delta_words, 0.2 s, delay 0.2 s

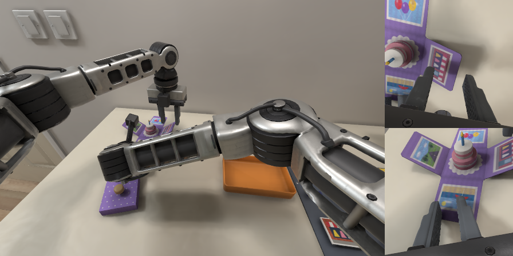R -176 362 368, -16 58 80, 98 0 19, 22. L -76 314 447, 0 100 0, 98 0 -19, 40. Base. Head 5 38. Camera 379, 0 61 79, 100 0 0

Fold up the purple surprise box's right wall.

R down 3 tipnear 1 L left 2 down 21 tipaway 0 B500500500
